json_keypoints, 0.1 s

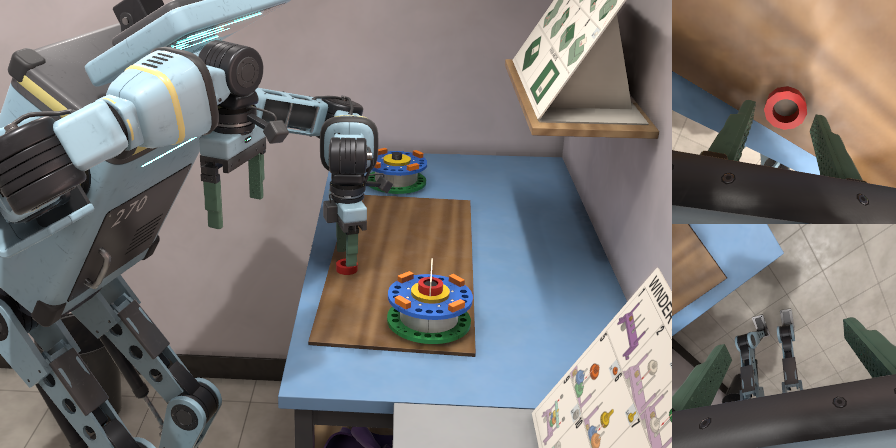R 410 -175 313, 0 0 -100, 0 -100 0, 110. L 411 236 46, -1 1 -100, 65 -76 -1, 55. Base. Camera 1046 -1215 841, -38 83 -42, 91 41 0
{"right": {"points": [410.3, -174.8, 433.4, 410.3, -109.8, 313.3, 410.3, -239.8, 313.4]}, "left": {"points": [411.7, 234.9, 166.2, 434.8, 207.7, 45.7, 386.5, 264.7, 46.7]}, "base": [0.0, 0.0, 0.000]}

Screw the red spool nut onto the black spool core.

{"right": {"points": [410.3, -175.0, 433.3, 410.3, -110.0, 313.4, 410.3, -240.0, 313.3]}, "left": {"points": [411.5, 235.5, 165.9, 434.4, 208.1, 45.3, 386.5, 265.6, 46.4]}, "base": [0.0, 0.1, 0.000]}
